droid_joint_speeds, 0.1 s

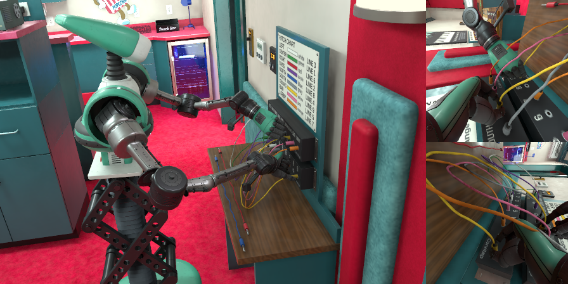R joints 43 53 -54 93 86 -27 -93, 599 -182 931, 79 1 -61, -1 100 0, 4, tips 16 33 125, 17 58 126, 7 45 63, -10 42 56, -22 42 50. L joints 58 15 -58 90 36 -50 -45, 598 -93 1047, 80 0 -61, 0 100 0, 4, tips 17 -33 125, 16 -58 126, 7 -45 63, -10 -43 56, -22 -42 51. Torso joints 318. Base. Camera 217 -1347 1638, 8 91 -41, 99 -13 -8

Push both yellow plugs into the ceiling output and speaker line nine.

[-0.01, 0.03, 0.00, 0.05, -0.02, 0.01, 0.04, 0.95, 0.002, -0.018, -0.005, 0.000, 0.000, 0.000, 0.000, 0.000, 0.000, 0.000, 0.000, 0.000, 0.000, 0.000, 0.000, -0.01, 0.01, 0.00, 0.05, -0.02, -0.02, 0.03, 0.94, 0.003, 0.023, -0.006, -0.002, -0.026, -0.004, 0.000, 0.000, 0.000, 0.000, 0.000, 0.000, 0.000, 0.000, 0.000, 0.000, 0.000, 0.000, 0.00]
